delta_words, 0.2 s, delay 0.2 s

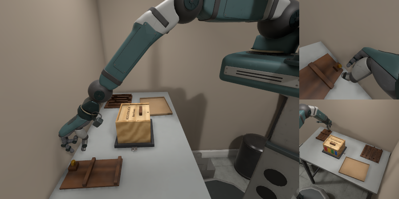R -265 375 390, 1 100 1, -98 1 -19, 12, tips 15 27 124, 15 66 125, 6 44 74. Base. Camera 1254, 0 42 91, 100 1 0

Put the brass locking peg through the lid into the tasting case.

R left 13 down 10 near 10 tipleft 1 open 1t500500500i500500500m500500500 B500500500
